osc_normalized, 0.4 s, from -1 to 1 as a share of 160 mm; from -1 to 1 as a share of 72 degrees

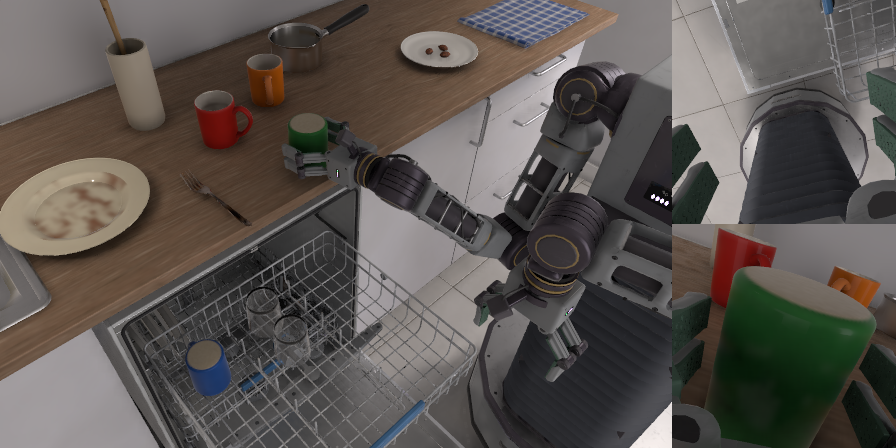R 469 -594 397, 11 -99 -8, -99 -12 2, 103. L 504 -58 342, 0 0 -100, 0 -100 0, 112. Camera 997 87 1021, -47 -53 -70, -75 67 0

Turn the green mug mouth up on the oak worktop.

[0.005, -0.014, -0.034, -0.100, -0.029, -0.075, -0.85, 0.000, 0.000, 0.000, 0.000, 0.000, 0.000, -1.00]
